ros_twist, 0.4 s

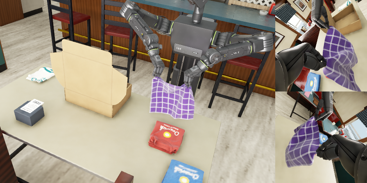R 521 -74 326, 9 0 -100, 52 85 4, 0, tips 12 37 104, 19 44 106, 3 37 105, -10 38 102, -23 40 92. L 521 101 326, 8 0 -100, -58 82 -5, 0, tips 13 -30 105, 17 -41 105, 2 -37 105, -11 -38 102, -23 -40 92. Base. Camera 1671 240 1031, -77 -28 -58, -40 91 9

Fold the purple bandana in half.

right_twist: {linear: {x: 0.052, y: -0.020, z: -0.057}, angular: {x: 0.02, y: -0.01, z: 0.00}}
right_gripper: {position: 0.000}
right_thumb: {thumb_x: 0.000, thumb_y: 0.000, thumb_z: 0.000}
right_index: {index_x: 0.000, index_y: 0.000, index_z: 0.000}
right_middle: {middle_x: 0.000, middle_y: 0.000, middle_z: 0.000}
right_ring: {ring_x: 0.000, ring_y: 0.000, ring_z: 0.000}
right_little: {little_x: 0.000, little_y: 0.000, little_z: 0.000}
left_twist: {linear: {x: 0.052, y: -0.011, z: -0.036}, angular: {x: 0.01, y: 0.00, z: -0.01}}
left_gripper: {position: 0.000}
left_thumb: {thumb_x: 0.000, thumb_y: 0.000, thumb_z: 0.000}
left_index: {index_x: 0.000, index_y: 0.000, index_z: 0.000}
left_middle: {middle_x: 0.000, middle_y: 0.000, middle_z: 0.000}
left_ring: {ring_x: 0.000, ring_y: 0.000, ring_z: 0.000}
left_little: {little_x: 0.000, little_y: 0.000, little_z: 0.000}
cmd_vel: {linear: {x: 0.000, y: 0.000}, angular: {z: 0.000}}
